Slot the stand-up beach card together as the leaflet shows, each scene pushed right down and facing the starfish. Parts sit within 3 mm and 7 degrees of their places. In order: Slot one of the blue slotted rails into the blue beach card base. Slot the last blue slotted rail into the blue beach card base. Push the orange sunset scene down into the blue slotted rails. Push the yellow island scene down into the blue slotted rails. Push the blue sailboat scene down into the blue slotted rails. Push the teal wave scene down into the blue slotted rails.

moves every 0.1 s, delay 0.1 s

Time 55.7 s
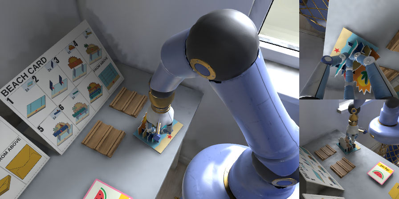C552 R506685356500600501422499562000t500491646i506504646m494504646e524554314

R501508500
R501508501
R500506501
R500503500
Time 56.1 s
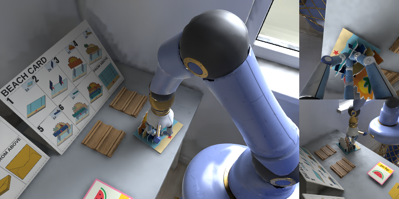C552 R507689356499600501422499562000t500491646i506504646m494504646e522555317

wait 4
Rt500506497i493495495m508495495
R500500500t500499500i499500500m501500500
Ri501500500m499500500
Rt500498500i501501500m498501500
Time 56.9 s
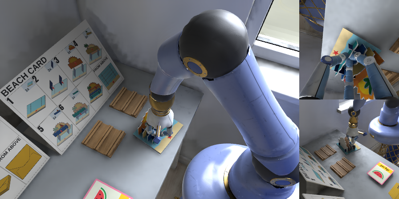C552 R507689356499600501422499562001t500490647i506505646m494505646e522555317

R501499499t500498500i502501500
R501498499t500497500i503501500m497502500
R500498500i504502500m496502500
Ri505502500m495502500
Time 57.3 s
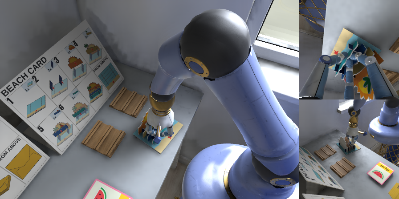C552 R507689356499600501422499562005t500487647i507506646m492506646e522555317

hold
Ri504501500m496501500
Ri503501500
R500497500
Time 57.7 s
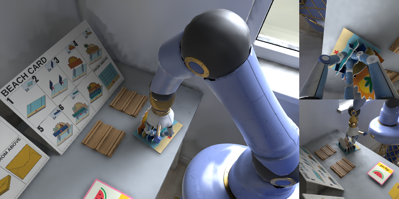C552 R507688356499600501422499562011t500487647i511507646m488508645e522555317

R500489500m499500501
R501480499m500500501
R504472496t500499500i500500501
R509467493t500495500i504502501m497502500
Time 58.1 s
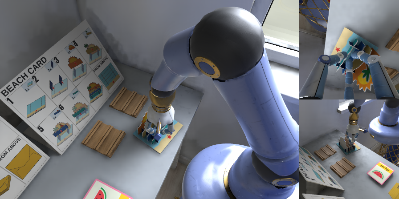C552 R507682356499600501422499562013t500487647i512508646m487508646e525553314

R516465487t500489500i509504501m492504500
R522467482499501500500t500485500i513507500m487507500
R523471480t500482500i516508500m484509501
R521477482t500485500i514508500m486508500
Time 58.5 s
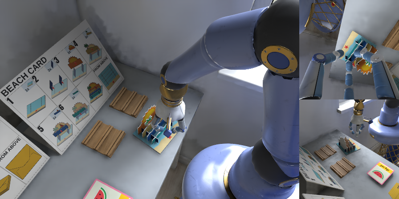C552 R514668350498600501422498563034t500474647i521513646m479512646e543543306

R516484487t500491500i509505500m491505500
R510489492499500499500
R504495496
hold
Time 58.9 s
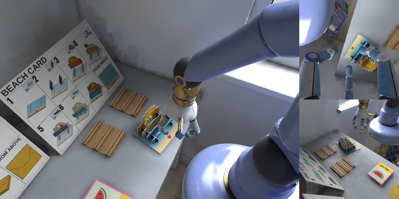C552 R520661345499600501422498563059t500462647i532519647m468519646e564539309

hold
R500499500
hold
hold
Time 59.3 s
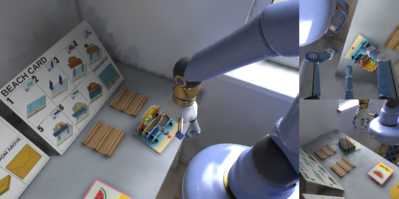C552 R521661345499600501422499563059t500462647i533519647m468519646e565539309

R500500500
hold
hold
hold
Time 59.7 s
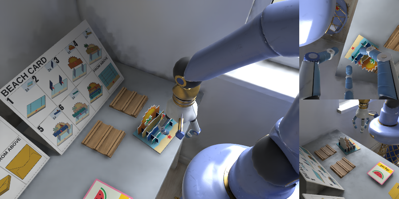C552 R521661345499600501422499563059t500462647i533519647m468519646e565539309

hold
hold
hold
hold
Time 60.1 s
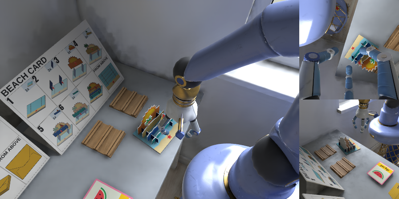C552 R521661345499600501422499563059t500462647i533519647m468519646e565539309

done
